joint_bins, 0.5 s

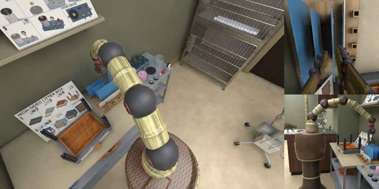R joints 18 46 23 59 0 51 -105, 737 -230 219, 1 0 -100, -100 6 -1, 21. Torso joints 344. Base. Camera 28 133 1075, 37 -44 -82, -76 -65 0

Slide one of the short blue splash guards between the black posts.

128 142 131 123 128 117 128 0 128 128 128 128
